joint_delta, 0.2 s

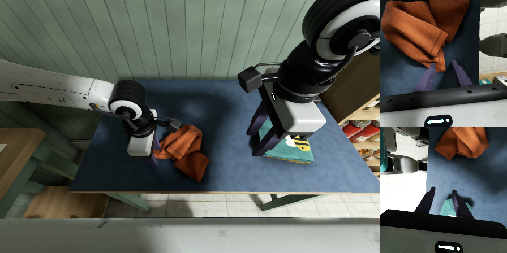R joints 124 46 -111 130 -69 78 -12, 327 -165 158, 0 1 -100, 100 0 0, 50. L joints 96 35 -110 122 -95 73 -4, 352 117 20, 1 -1 -100, -100 1 -1, 50. Torso joints 322. Base. Head 0 54. Camera 143 0 481, 58 0 -81, 0 -100 0

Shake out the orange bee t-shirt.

L499500499500499499500500
